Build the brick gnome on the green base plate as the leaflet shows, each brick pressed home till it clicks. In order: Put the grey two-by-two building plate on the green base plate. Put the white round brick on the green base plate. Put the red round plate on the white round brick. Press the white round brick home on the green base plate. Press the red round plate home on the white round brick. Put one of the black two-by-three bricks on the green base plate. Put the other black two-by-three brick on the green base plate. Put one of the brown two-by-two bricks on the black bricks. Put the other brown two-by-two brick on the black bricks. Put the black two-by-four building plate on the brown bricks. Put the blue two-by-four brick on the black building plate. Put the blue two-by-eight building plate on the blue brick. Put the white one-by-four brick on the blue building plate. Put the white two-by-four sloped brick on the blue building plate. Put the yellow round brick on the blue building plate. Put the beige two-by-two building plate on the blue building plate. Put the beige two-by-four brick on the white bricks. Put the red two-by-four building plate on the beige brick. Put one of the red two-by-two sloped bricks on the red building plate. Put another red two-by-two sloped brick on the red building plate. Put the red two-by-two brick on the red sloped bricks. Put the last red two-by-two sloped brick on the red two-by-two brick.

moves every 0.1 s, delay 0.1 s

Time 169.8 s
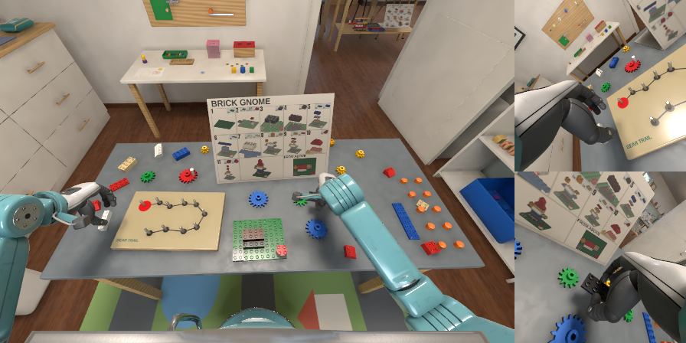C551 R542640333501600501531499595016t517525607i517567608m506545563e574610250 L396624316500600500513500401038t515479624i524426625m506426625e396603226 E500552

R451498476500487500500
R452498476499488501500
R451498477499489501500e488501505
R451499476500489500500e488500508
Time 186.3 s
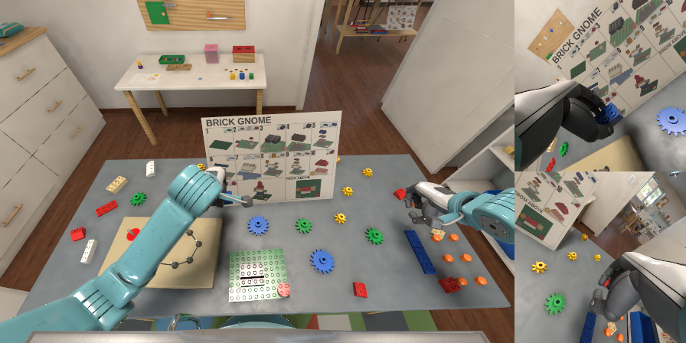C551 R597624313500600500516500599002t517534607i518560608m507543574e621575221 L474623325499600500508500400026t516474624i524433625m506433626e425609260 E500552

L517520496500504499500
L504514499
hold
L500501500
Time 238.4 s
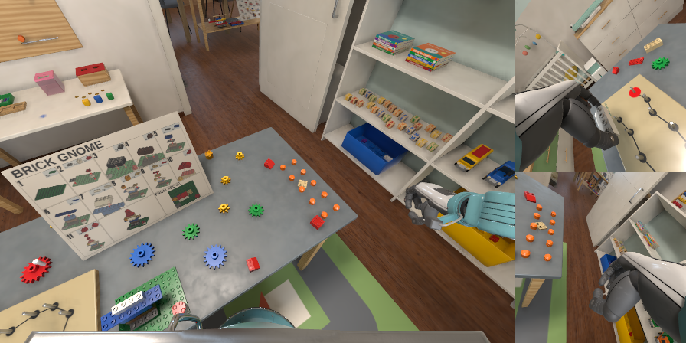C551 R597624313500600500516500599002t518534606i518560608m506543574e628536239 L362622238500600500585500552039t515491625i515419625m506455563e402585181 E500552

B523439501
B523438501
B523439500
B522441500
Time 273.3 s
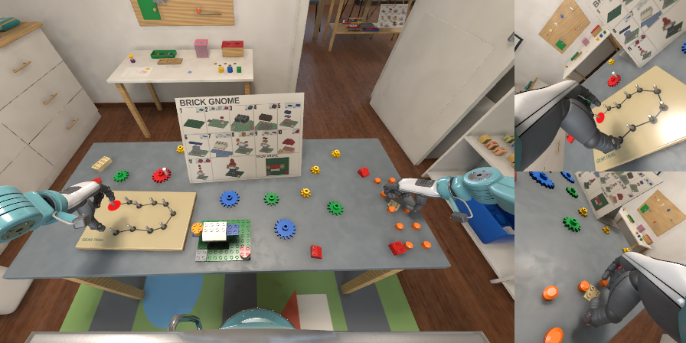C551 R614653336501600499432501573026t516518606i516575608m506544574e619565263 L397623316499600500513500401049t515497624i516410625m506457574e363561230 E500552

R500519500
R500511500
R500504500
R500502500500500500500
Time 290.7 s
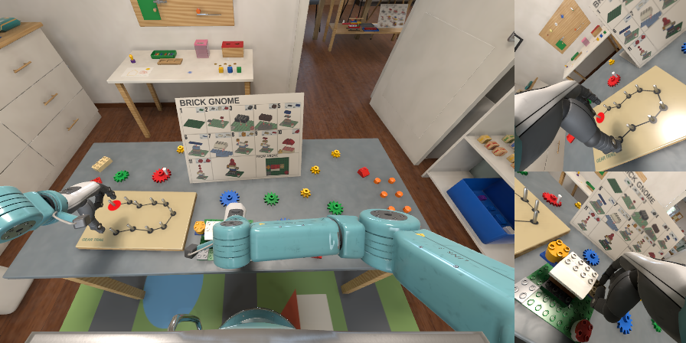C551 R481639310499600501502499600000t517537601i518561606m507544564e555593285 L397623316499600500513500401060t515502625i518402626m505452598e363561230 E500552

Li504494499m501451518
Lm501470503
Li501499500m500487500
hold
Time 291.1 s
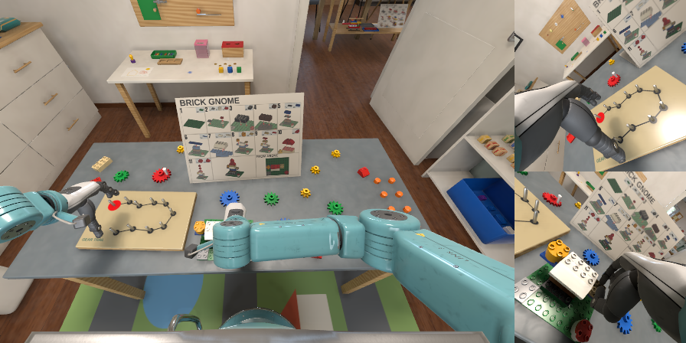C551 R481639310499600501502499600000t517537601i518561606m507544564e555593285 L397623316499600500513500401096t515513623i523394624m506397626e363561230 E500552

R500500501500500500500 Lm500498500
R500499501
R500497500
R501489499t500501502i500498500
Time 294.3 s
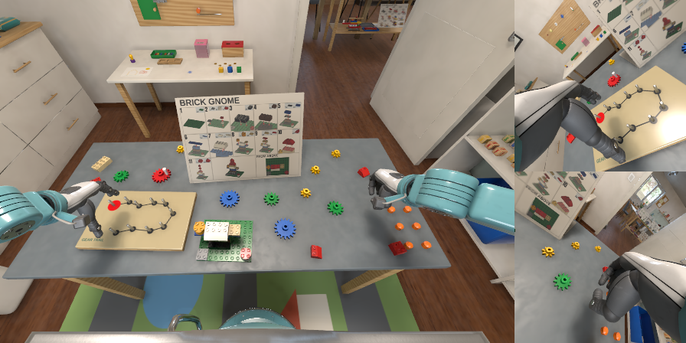C551 R576623323500600500516500599003t518534606i518560607m506544574e626557252 L397623316499600500513500401096t515513623i524394624m506394626e363561230 E500552

R500500500
hold
B500501500
B504507500
B512518500
B520530500
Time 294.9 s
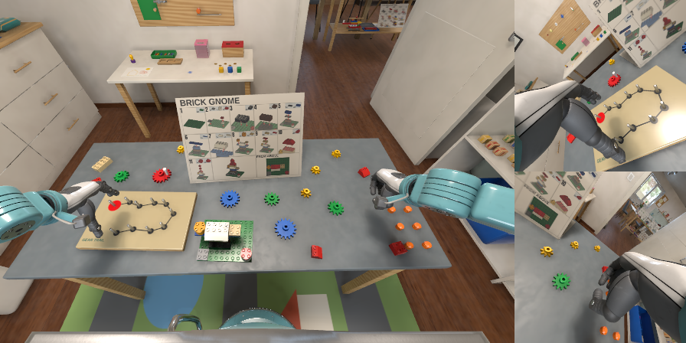C551 R576623323500600500516500599003t518534606i518560607m506544574e626557252 L397622316499600500513500401096t515513623i524394624m506394626e362561231 E500552

B526540500
R499500501 B530546500
B532548499
B531547499
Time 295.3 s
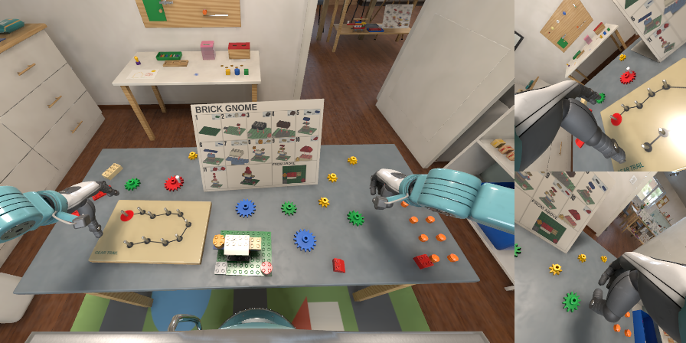C551 R577623323500600500516500599003t518534606i518560607m506544574e626557251 L397623316499600500513500401096t515513623i524394624m506394626e363561230 E500552

B527542500
B521533500
B514521500
B506509500
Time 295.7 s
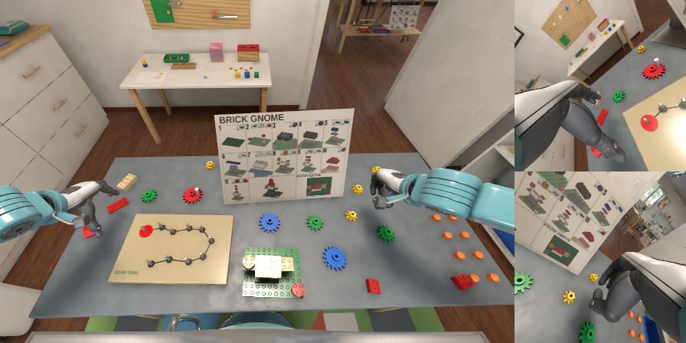C552 R577623323500600500516500599003t518534606i518560607m506544574e627557251 L397623316500600500513500401096t515513623i524394624m506394626e364561230 E500552

hold
hold
hold
hold
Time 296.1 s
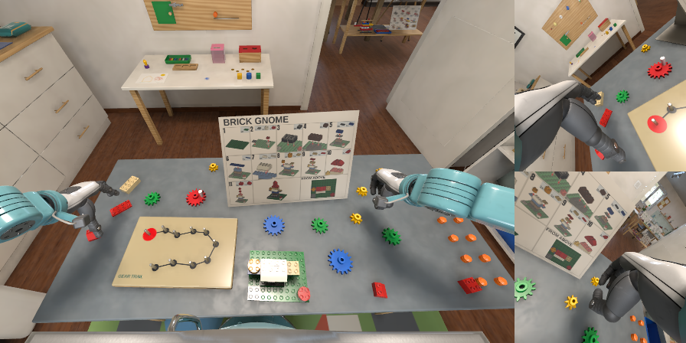C551 R577623323500600500516500599003t518534606i518560607m506544574e626557251 L397623316499600500513500401096t515513623i524394624m506394626e363561230 E500552

hold
hold
L494503507500495500500t500493502i500502501m500502500
L487507516500489500500t500487502i500508501m500508500
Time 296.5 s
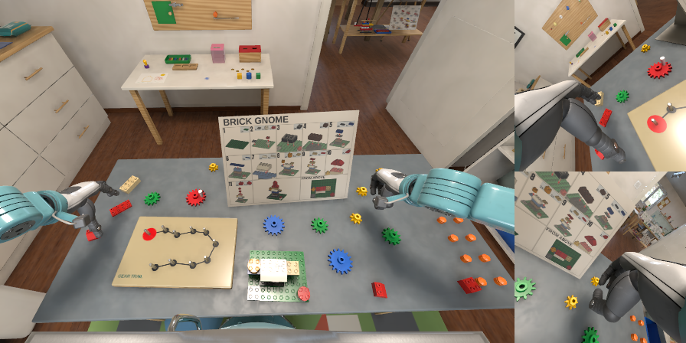C551 R577623323500600500516500599003t518534606i518560607m506544574e626557251 L397623316499600500513500401096t515513623i524394624m506394626e363561230 E500552

L484510526500483500500t500484501i500511501m500512500e514538515
L486512532500479500500i500512500m500511500e524554521
L488515537500475500500t500491500i500511500m500511500e530553532
L487516541501470500500t500489500i500511500m500512500
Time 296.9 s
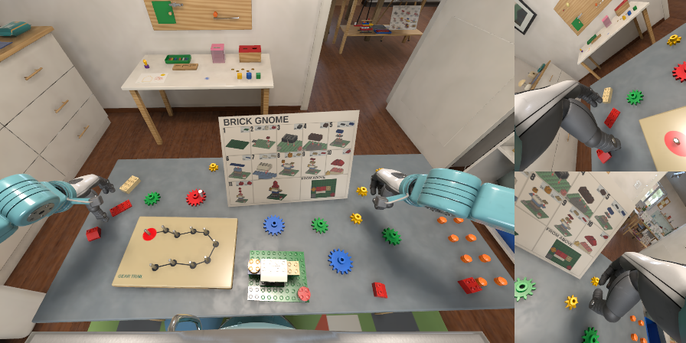C551 R577623323500600500516500599003t518534606i518560607m506544574e626557251 L391627326500600499535499406076t515497625i523406626m506405626e368574237 E500552

L486517543501466500500t500487500i500511500m500512500
L486517544500465501500t500489500i500511500m500512500
L485519546500466501500t500499500i500501500m500502500
L484522547501470501500t501489498i500506499m500506498
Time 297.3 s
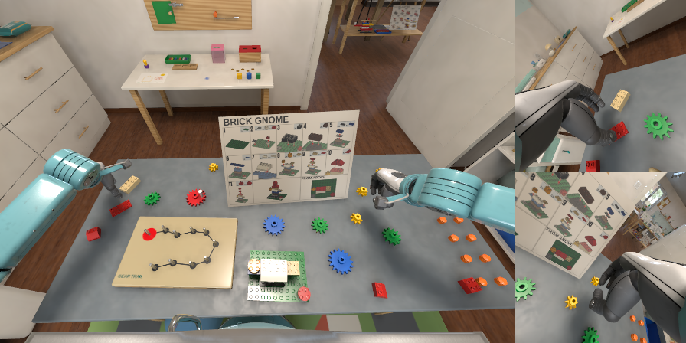C551 R577623323500600500516500599003t518534606i518560607m506544574e626557251 L386634343501600499573499432048t515483625i523421626m506420626e384590256 E500552

L487523540501477501500t500499500i500504500m500504500
L492522525501488501500t500493499i500505499m500506499
L496518511t500503500i500501500m500500501
Lt500502500m501500500
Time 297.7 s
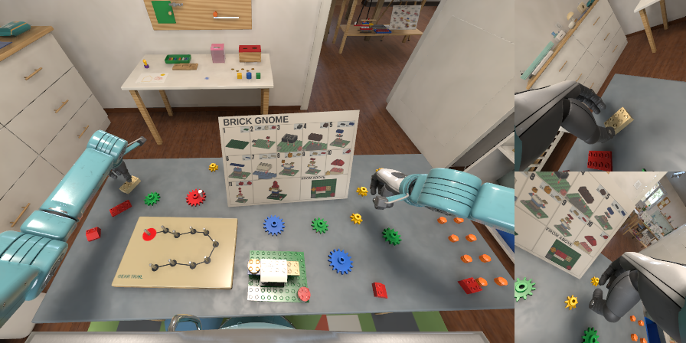C551 R577623323500600500516500599003t518534606i518560607m506544574e626557251 L381642360501600499591499459038t515479624i523426625m506425625e400590276 E500552

L499503500
hold
hold
hold
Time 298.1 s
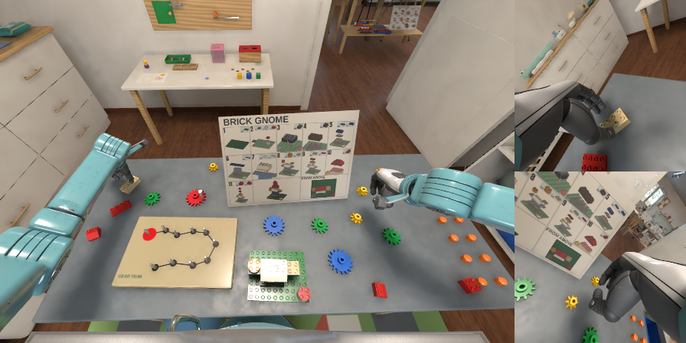C551 R577623323500600500516500599003t518534606i518560607m506544574e626557251 L381645360500600500591500460040t515480624i523426625m507425625e401591277 E500552

L499510501500499500500
L500519501
L501522501500499500500
L500518500
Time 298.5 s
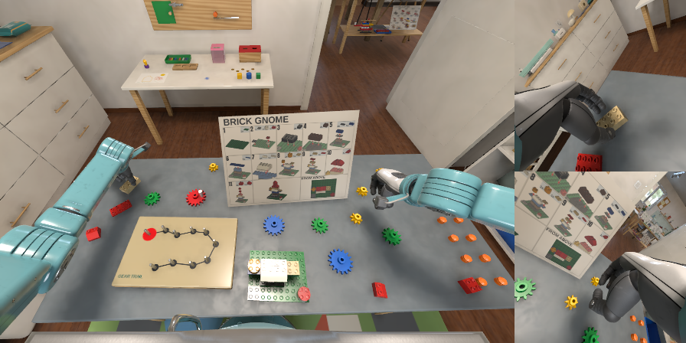C551 R577623323500600500516500599003t518534606i518560607m506544574e626557251 L381650361500600500592500461040t515480624i523426625m507425625e403591278 E500552

L500511500
hold
hold
Lt500498500i500502500m499502500
Lt500492500i500508500m499508500
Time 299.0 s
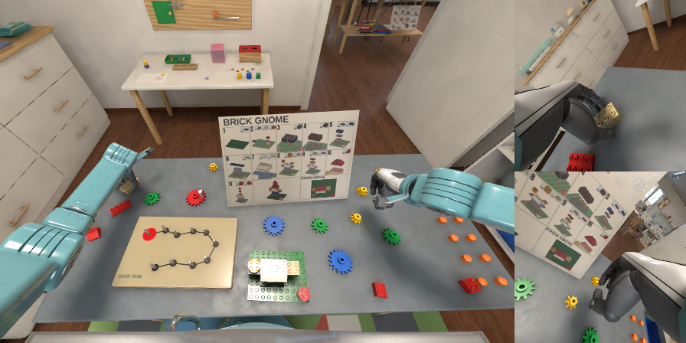C551 R577623323500600500516500599003t518534606i518560607m506544574e626557251 L381654361500600500592500461040t515480624i523426625m507425625e405591279 E500552

Lt500489500i500511500m500512500
Lt500489500i500511500m500512500
Lt500498500i500500499m500500499
Lt501490497i499502499m500502498
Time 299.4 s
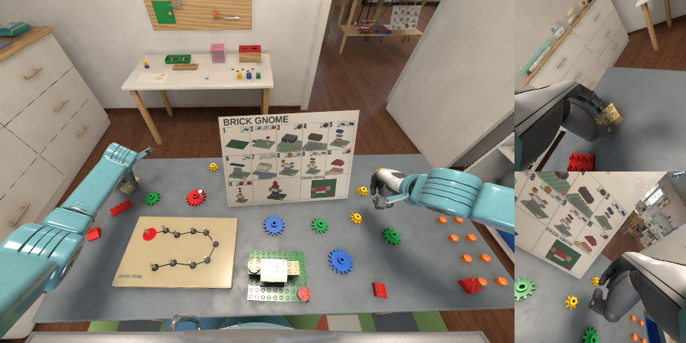C551 R577623323500600500516500599003t518534606i518560607m506544574e626557251 L381654361500600500592500461027t515476625i524434626m507433626e405591279 E500552

Lt502483495i499505498m500505497
Lt502482495i499507498m500507497
Lt501482495i499510498m499510497
hold
hold
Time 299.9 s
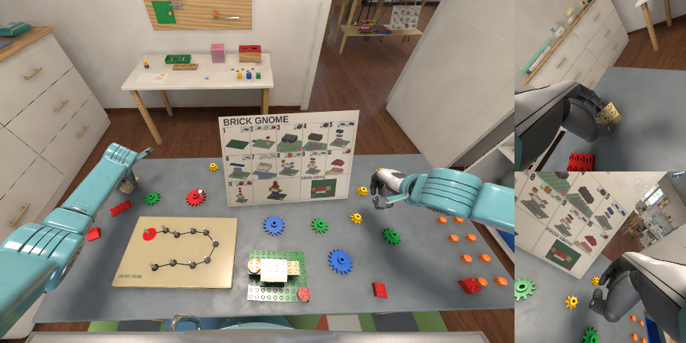C551 R577623323500600500516500599003t518534606i518560607m506544574e626557251 L381654361500600500592500461026t516473624i524432625m507432625e405591279 E500552

hold
hold
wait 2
L500491500
L500481500
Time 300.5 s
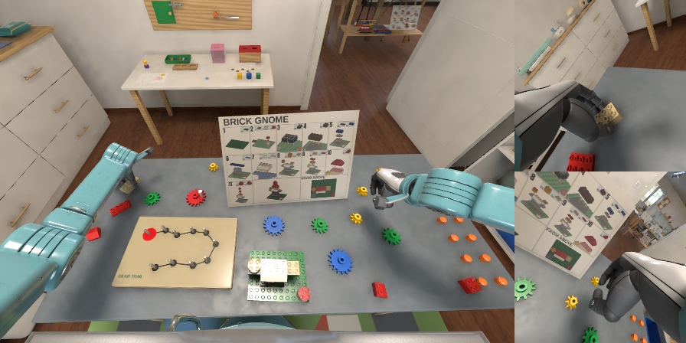C551 R577623323500600500516500599003t518534606i518560607m506544574e626557251 L381654361500600500592500461026t516474624i524432626m506432625e405591279 E500552

L500471500
L500466500e488493498
L500468500
L500477500
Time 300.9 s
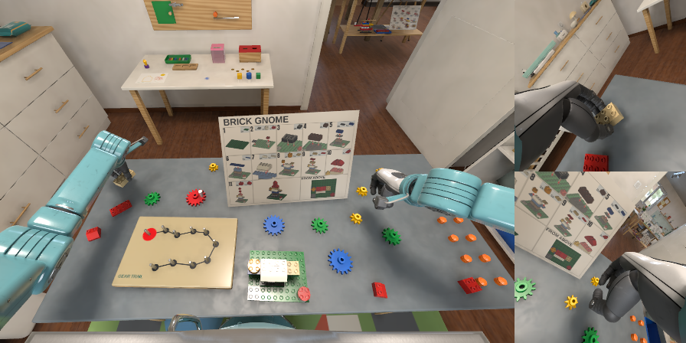C551 R577623323500600500516500599003t518534606i518560607m506544574e626557251 L381641361500600500592500461026t516474624i524432626m506432625e401590277 E500552

L500488500
hold
hold
hold
B495500500
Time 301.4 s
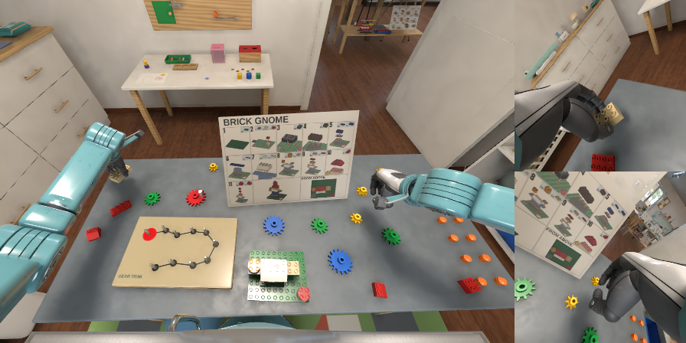C551 R577623323500600500516500599003t518534606i518560607m506544574e626557251 L381637361500600500592500461026t516474624i524432626m506432625e399589277 E500552

B483499500
B468499500
B456500500
B452500500
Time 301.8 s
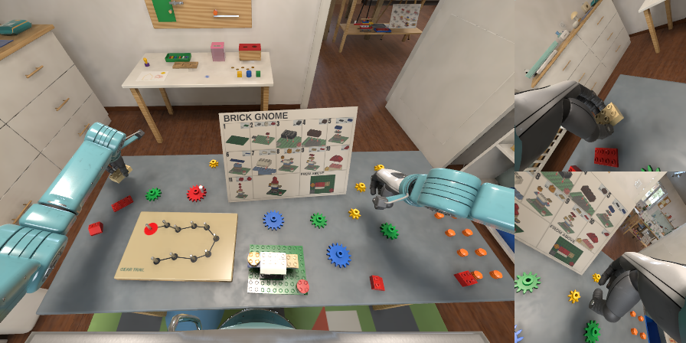C552 R577623323500600499516501599003t518534606i518560607m506544574e626557250 L381637361500600500592500461026t516474624i524432626m506432625e399589276 E500552

B457500500
B470500499
B487500499
hold
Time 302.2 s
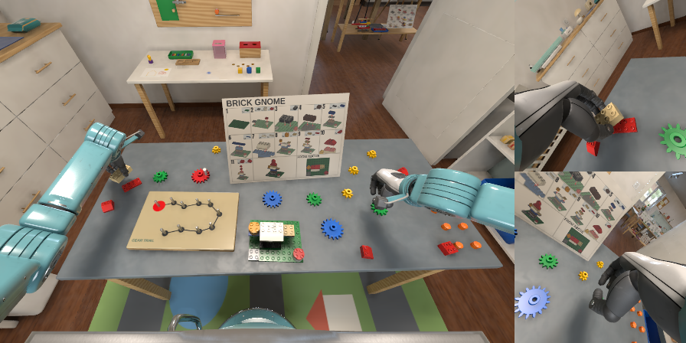C551 R577623324500600500516500599003t518534606i518560607m506544574e626557252 L381637361500600501592500461026t516474624i524432626m506432625e399589278 E500552

hold
hold
hold
hold
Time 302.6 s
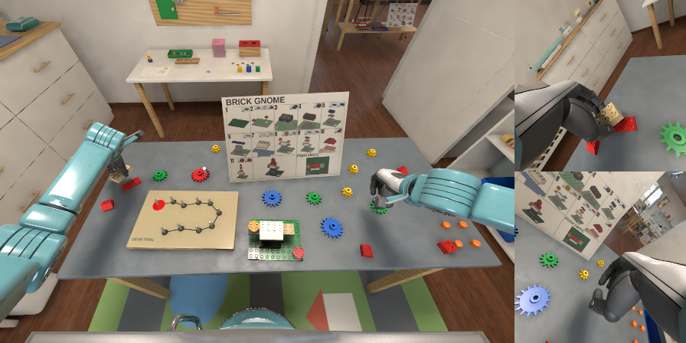C551 R577623323500600500516500599003t518534606i518560607m506544574e626557251 L381637361500600500592500461026t516474624i524432626m506432625e399589277 E500552

hold
L506497494500501500500
L515494487500502500500
L531493482500505500500
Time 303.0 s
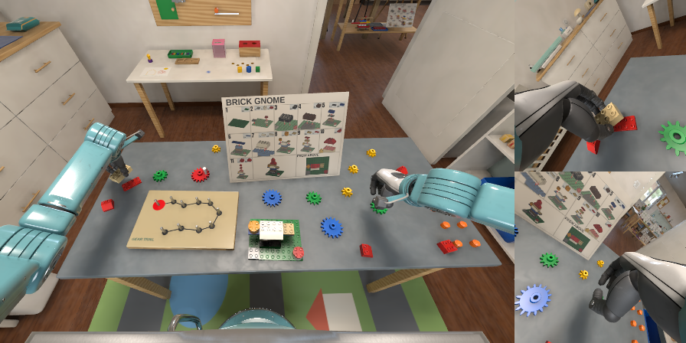C551 R577623323500600500516500599003t518534606i518560607m506544574e626557251 L382637360500600500592500460026t516474624i524432626m506432625e399589276 E500552

L545493481500509500500
L555493479499512500500
L558493478499514500500
L560492478499516500500e504510489
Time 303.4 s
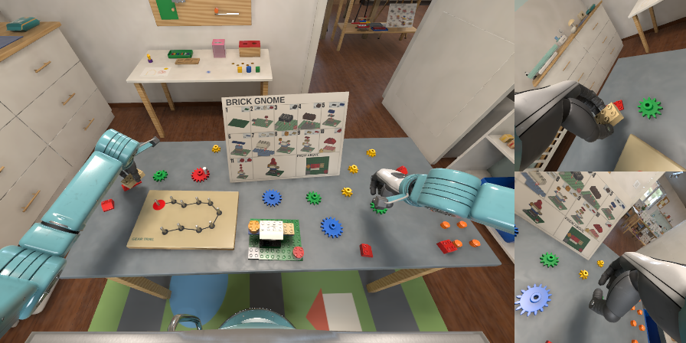C551 R577623323500600500516500599003t518534606i518560607m506544574e626557251 L399633352500600500587501450026t516474624i524432626m506432625e399595269 E500552

L560492478499518499500e505508491
L560492478499519499500e508508493
L560492478500520500500e511508496
L560492478500520500500e513507499
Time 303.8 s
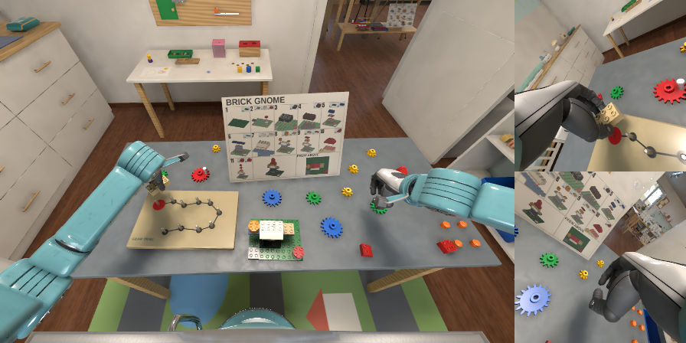C551 R577623323500600500516500599003t518534606i518560607m506544574e626557251 L423630342500600500571500430026t516474624i524432626m506432625e402599265 E500552

L560492478499520499500e515507502
L560492478499520499500e518506504
L560492478499520500500e521506506
L560491478500520500500e523505508
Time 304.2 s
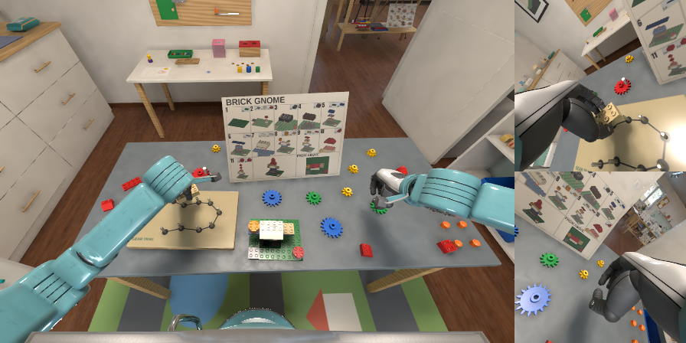C551 R577623323500600500516500599003t518534606i518560607m506544574e626557251 L449627332500600500548500412026t516474624i524432626m506432625e408602265 E500552

L559492478500519499500
L559492479500518499500
L559492478499517500500
L559492478499515500500
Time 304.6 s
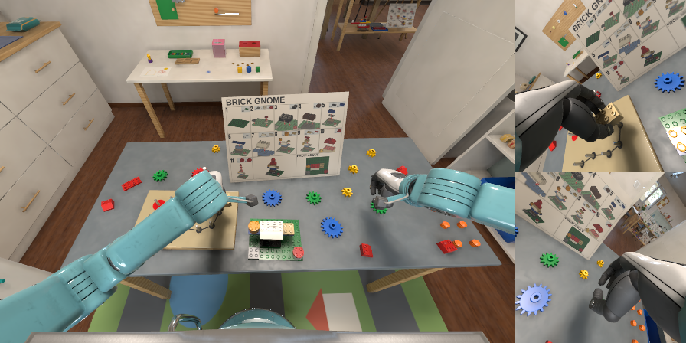C551 R577623323500600500516500599003t518534606i518560607m506544574e626557251 L474623323500600501522501402026t516474624i524432626m506432625e419604268 E500552

L558493478500513499500e538500509
L555499480500511499500e536499506
L549506482500509500500e532500501
L531514488
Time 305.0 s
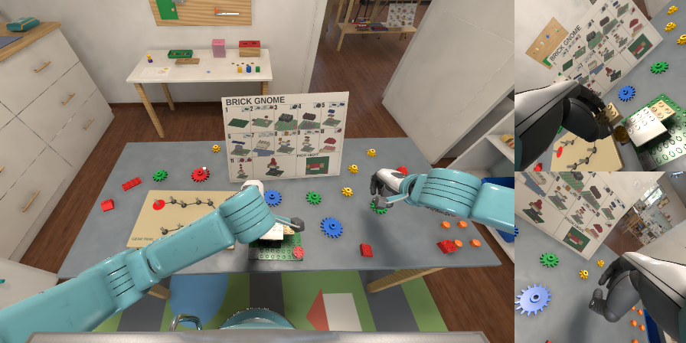C551 R577623323500600500516500599003t518534606i518560607m506544574e626557251 L498621313500600500502500400026t516474624i524432626m506432625e435604271 E500552

L513519495500502499500
L502515499
hold
hold
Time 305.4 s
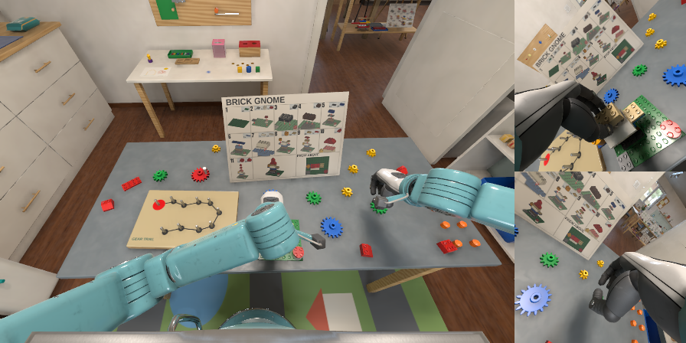C551 R577623323500600500516500599003t518534606i518560607m506544574e626557251 L506627310500600500497500400026t516474624i524432626m506432625e439606269 E500552

L500500500
hold
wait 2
L499500501
hold
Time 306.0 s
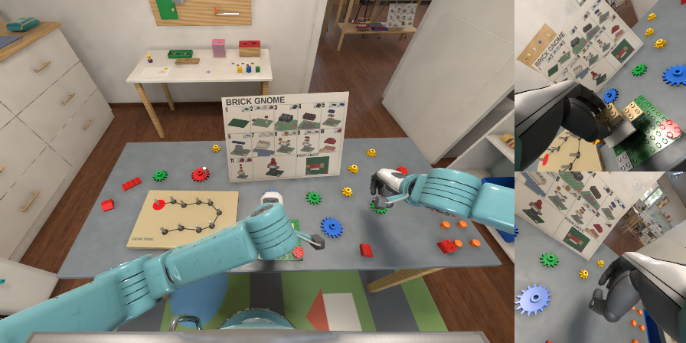C551 R577623323500600500516500599003t518534606i518560607m506544574e626557251 L506627310500600500497500400026t516474624i524432626m506432625e439606269 E500552

hold
Lt500483495i499510497
hold
L501501499
L502504497500501500500
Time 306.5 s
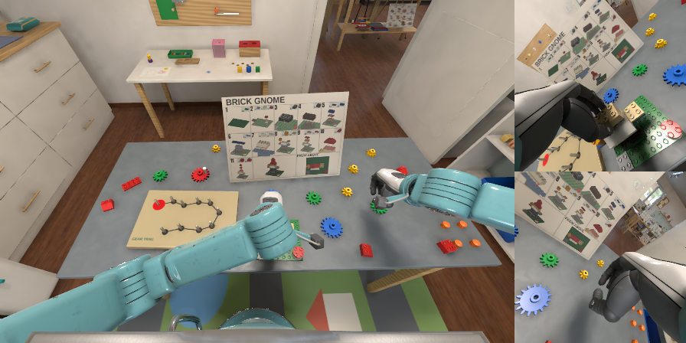C551 R577623323500600500516500599003t518534606i518560607m506544574e626557251 L506627310500600500497500400026t515474624i524433625m506432625e439606269 E500552

L502505497
L501504499500501500500
L500503500
L500504500
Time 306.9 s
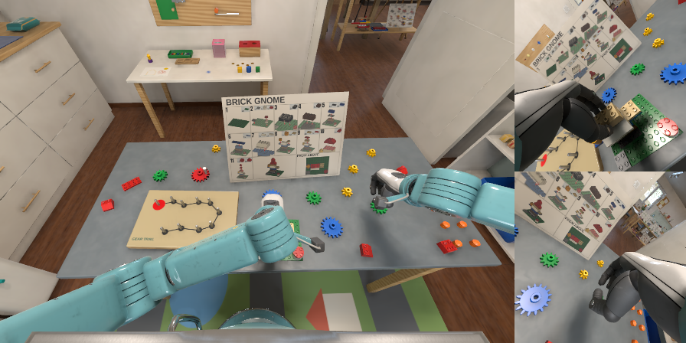C551 R577623323500600500516500599003t518534606i518560607m506544574e626557251 L507629309500600500496500400026t514474624i524433625m506433625e439606268 E500552

L499504500
L499503501
L499503502499500501500
L499503501
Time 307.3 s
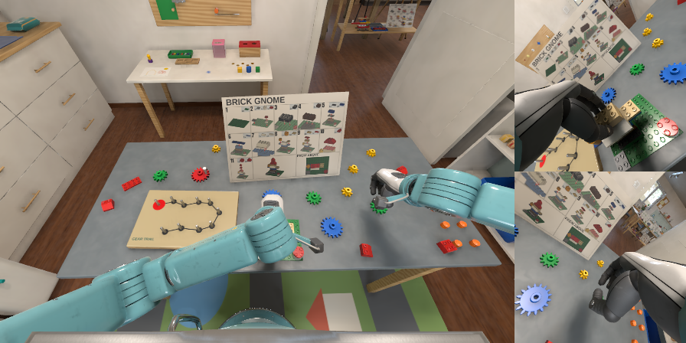C551 R577623323500600500516500599003t518534606i518560607m506544574e626557251 L507629309500600501496501400026t514474624i523434625m506433625e438606268 E500552

L499503500
hold
Lt502481495i499508498m500508497
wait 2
L499500500
L499497500
L500497500500498500500
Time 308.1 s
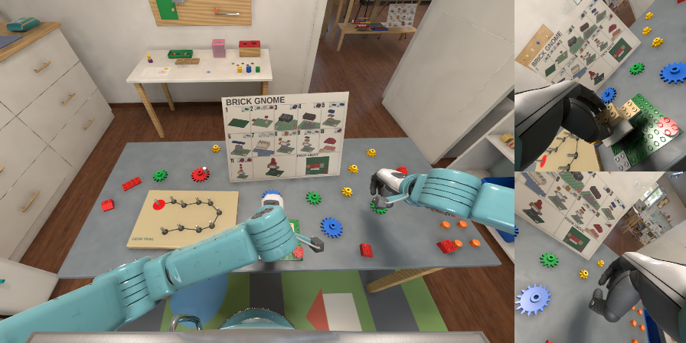C551 R577623323500600500516500599003t518534606i518560607m506544574e626557251 L507629309500600500496500400026t515475624i523434625m506433625e439606268 E500552

L501498500500497499500
L500501500
L500503500
L500504500
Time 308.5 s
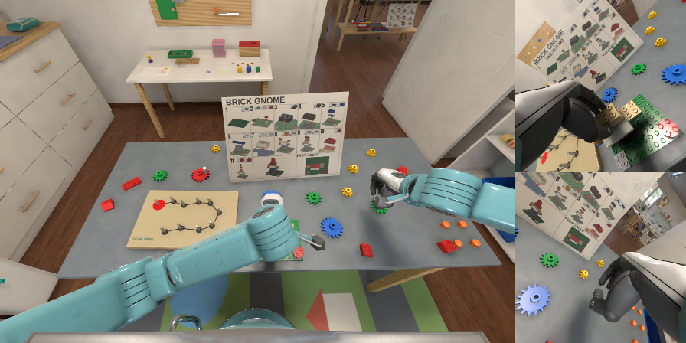C551 R577623323500600500516500599003t518534606i518560607m506544574e626557251 L506629309500600500499500400026t515475624i524434625m506433625e439606268 E500552

L500504500t503481495
L499503501
L499503502
L499502501
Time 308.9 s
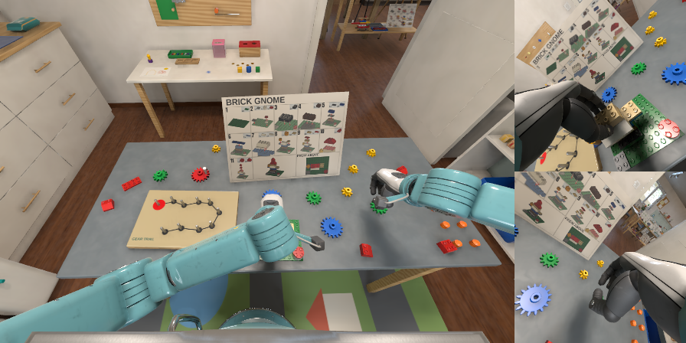C551 R577623323500600500516500599003t518534606i518560607m506544574e626557251 L507629310501600500499500400026t515475624i523434625m506433625e439606268 E500552

hold
hold
L499504500t504472491i499512497m499512496
L499507499t504467487i498515495m499514494
L498509499t504466487i498516495m499515494
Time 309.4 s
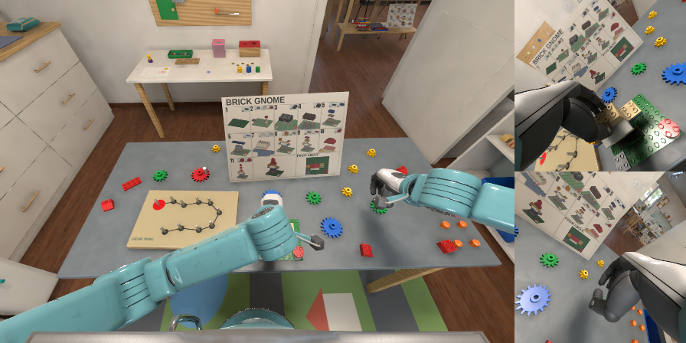C551 R577623323500600500516500599003t518534606i518560607m506544574e626557251 L506630310501600500498500400026t515475624i524434625m506433625e439606268 E500552

L498511499
L498514499
L497516499
L497514498
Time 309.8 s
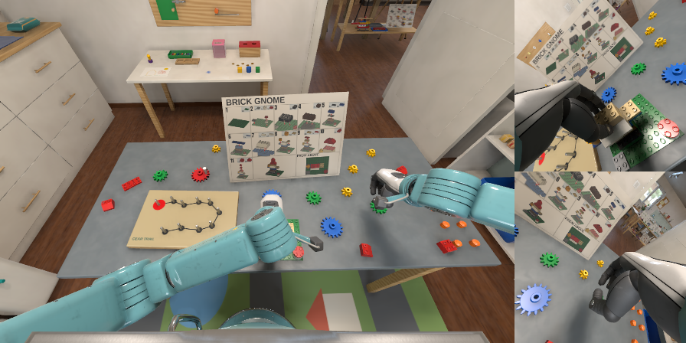C551 R577623323500600500516500599003t518534606i518560607m506544574e626557251 L507631310501600501498501400025t515474624i524434625m506433625e438607267 E500552

L497515498
L497516498
hold
hold
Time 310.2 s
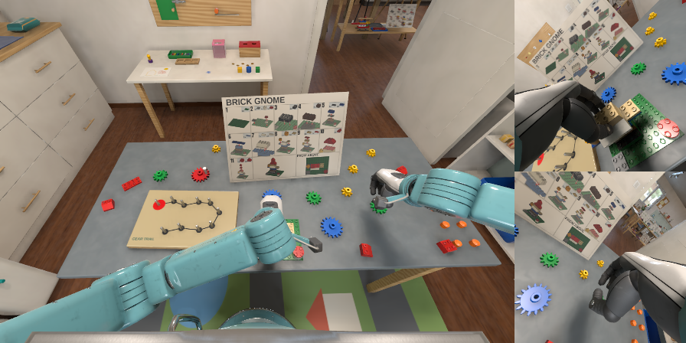C551 R577623323500600500516500599003t518534606i518560607m506544574e626557252 L507631310502600501498501400025t515474624i524434625m506433624e438607267 E500552

hold
L500500501499500501500t502483495i499508498m500508498
Lt500499500i500501500m500501500
L500501501500500500500t500501500i500499500m500499500
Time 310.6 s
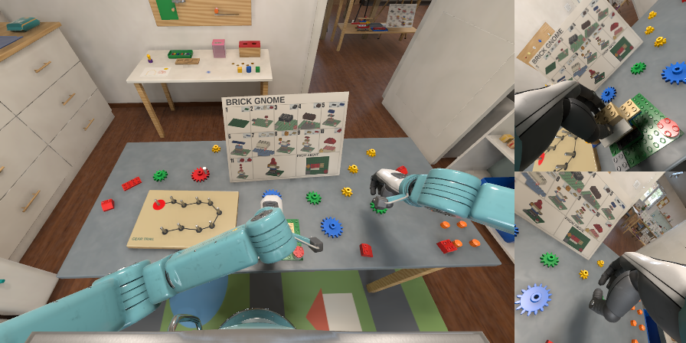C551 R577623323500600500516500599003t518534606i518560607m506544574e626557251 L507631310501600501498501400026t515475624i524433625m506433625e438607267 E500552

Lt500501500i500498500m500498500
Lt500501500i500498500m500498500
L500499500t500502500i500498500m500498500
L500490500t500505500i500496500m500495500
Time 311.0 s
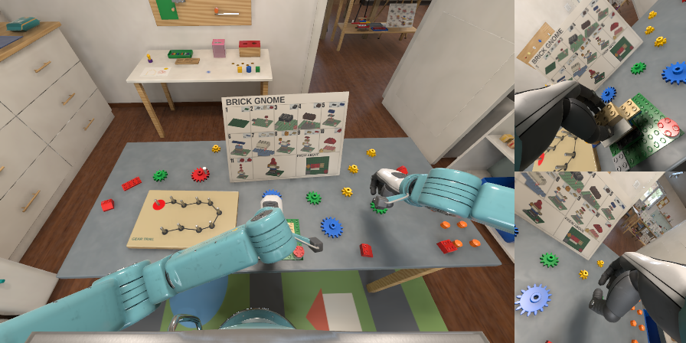C551 R577623323500600500516500599003t518534606i518560607m506544574e626557251 L506631310501600501498501400031t515477624i524431625m506431625e438607266 E500552

L500480500t500503500m500496500
L500474500m500498500
L500474500i500499500
L501483500
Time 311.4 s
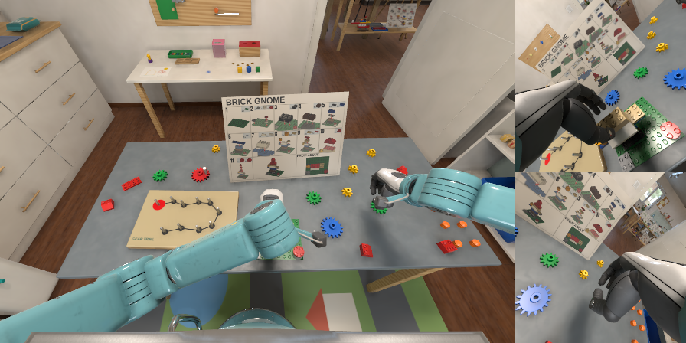C551 R577623323500600500516500599003t518534606i518560607m506544574e626557251 L506623310501600501498501400038t515480624i524427625m506427625e440606268 E500552

L500494500
hold
Lt500499500
Li500499500
Lt500503500i499495501m500504499
Lt500513502i497484502m499516488
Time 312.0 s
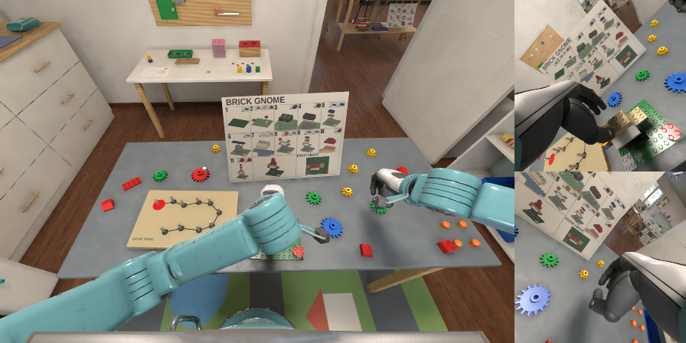C551 R577623323500600500516500599003t518534606i518560607m506544574e626557251 L506620310501600501498501400038t515480624i524427625m506427625e442605270 E500552

Lt500524500i496475500m499528468
Lt501525499i495476498m500523459
Lt500520497i494484496m501511466
Lm501502482
